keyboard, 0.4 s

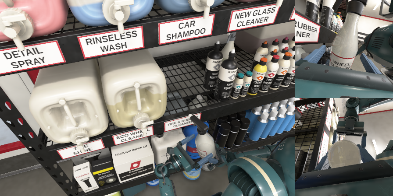R 219 777 496, -76 -64 -14, 15 3 -99, 77. L 192 715 481, 86 -25 44, 45 -3 -89, 110. Camera 1552, -4 65 76, 100 7 0

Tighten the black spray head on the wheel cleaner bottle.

R> x10 L> d22 r3 w11
